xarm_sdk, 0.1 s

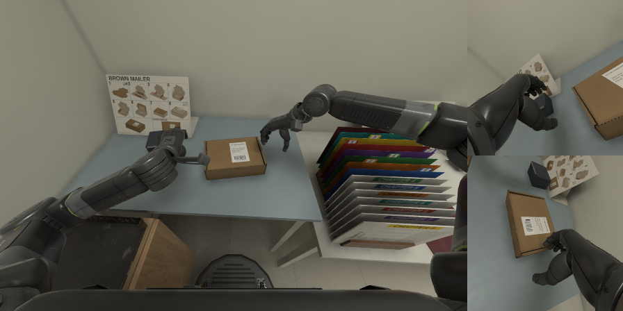R 495 -156 162, -6 -9 -99, 58 80 -11, 69, tips 15 5 125, 21 89 126, 4 89 126, -13 89 122, -27 91 109. L 452 175 188, 46 6 -88, -88 -11 -47, 69, tips 15 -5 124, 21 -89 125, 4 -89 125, -12 -89 122, -28 -90 109. Base. Head 0 49. Camera 71 -1 586, 66 0 -75, 0 -100 0
right.set_servo_cartesian([494.6, -156.1, 162.1, -173.7, 0.2, 144.0])
right.set_gripper_position(611)
right.move_thumb(15.1, 4.7, 124.7)
right.move_index(21.3, 88.9, 125.7)
right.move_middle(3.7, 88.6, 125.7)
right.move_ring(-12.6, 88.9, 122.0)
right.move_little(-27.5, 90.8, 108.6)
left.set_servo_cartesian([452.3, 174.5, 188.1, -152.2, 0.0, -83.0])
left.set_gripper_position(613)
left.move_thumb(14.7, -4.6, 124.1)
left.move_index(21.2, -88.9, 125.2)
left.move_middle(3.5, -88.8, 125.1)
left.move_ring(-12.2, -89.5, 121.8)
left.move_little(-27.6, -90.2, 108.9)
base.move(0.0, 0.0, 0.0)
head.move(0.1, 48.7)

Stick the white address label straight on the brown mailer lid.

right.set_servo_cartesian([494.1, -203.2, 180.9, -174.0, -0.2, 138.7])
right.set_gripper_position(691)
right.move_thumb(15.1, -0.8, 124.6)
right.move_index(21.3, 94.5, 125.7)
right.move_middle(3.7, 95.2, 125.7)
right.move_ring(-12.6, 95.4, 122.0)
right.move_little(-27.4, 96.3, 106.7)
left.set_servo_cartesian([457.8, 193.0, 198.0, -156.9, 0.0, -83.0])
left.set_gripper_position(697)
left.move_thumb(14.7, 1.1, 124.1)
left.move_index(21.2, -94.6, 125.2)
left.move_middle(3.5, -95.4, 125.1)
left.move_ring(-12.3, -95.6, 121.8)
left.move_little(-27.6, -96.0, 106.4)
